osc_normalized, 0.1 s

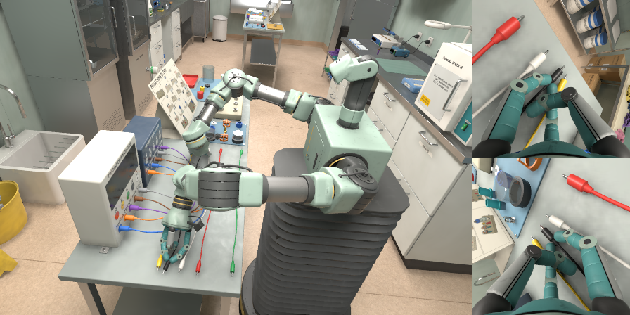R 523 -286 867, -1 -70 -72, 1 72 -70, 22, tips 0 28 102, 13 6 146, -12 6 146. L 531 288 864, 12 68 -72, 13 71 69, 15, tips 0 -29 103, 10 -3 146, -7 -3 145. Base. Camera 357 798 1614, 0 -82 -58, -100 -6 7

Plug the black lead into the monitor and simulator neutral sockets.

[0.000, 0.000, 0.000, 0.000, 0.000, 0.000, 0.79, 0.000, 0.000, 0.000, -0.067, -0.035, -0.054, 0.071, -0.038, -0.061, 0.000, 0.000, 0.000, 0.000, 0.000, 0.000, 1.00, 0.000, 0.000, 0.000, 0.000, 0.000, 0.000, 0.000, 0.000, 0.000, 0.000, 0.000, 0.000]
